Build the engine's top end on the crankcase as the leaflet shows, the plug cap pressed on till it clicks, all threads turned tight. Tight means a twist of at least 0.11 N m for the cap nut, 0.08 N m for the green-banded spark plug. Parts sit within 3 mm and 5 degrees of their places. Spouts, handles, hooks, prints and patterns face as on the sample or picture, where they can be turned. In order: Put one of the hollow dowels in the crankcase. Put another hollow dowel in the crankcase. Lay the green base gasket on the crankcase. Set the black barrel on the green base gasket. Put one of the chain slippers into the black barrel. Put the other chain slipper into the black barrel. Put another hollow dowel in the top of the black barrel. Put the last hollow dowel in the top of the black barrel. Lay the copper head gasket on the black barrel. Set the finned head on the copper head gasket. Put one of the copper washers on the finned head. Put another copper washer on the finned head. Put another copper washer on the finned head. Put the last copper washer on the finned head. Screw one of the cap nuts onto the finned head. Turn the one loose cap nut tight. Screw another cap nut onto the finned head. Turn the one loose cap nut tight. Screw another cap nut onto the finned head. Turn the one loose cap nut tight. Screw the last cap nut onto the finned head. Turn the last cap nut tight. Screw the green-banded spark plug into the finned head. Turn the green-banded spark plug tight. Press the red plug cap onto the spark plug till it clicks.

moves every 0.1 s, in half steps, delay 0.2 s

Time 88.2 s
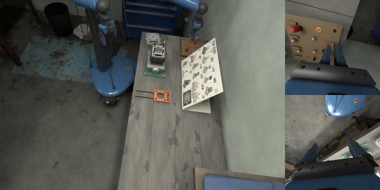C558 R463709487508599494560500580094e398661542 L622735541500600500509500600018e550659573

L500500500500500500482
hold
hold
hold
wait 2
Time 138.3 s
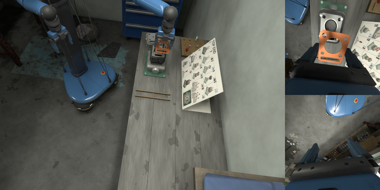C558 R395709465508599494563500578094e331661522 L550697464500600500599500486086e492634519

hold
L511504506500498500500
L520512506500496500500
L519512503500496500500
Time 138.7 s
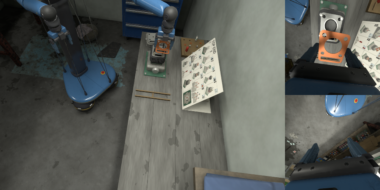C558 R395709465508599494563500578094e331661522 L550697465500600500599500486086e492634519

L514508503500496500500
L510504503
L506502501
hold
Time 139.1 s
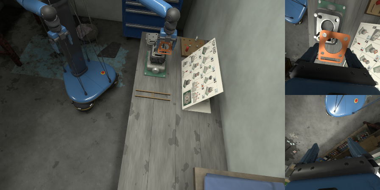C558 R395709465508599494563500578094e331661522 L554700466500600500599500489086e495629519

hold
hold
L488502518
L475506539
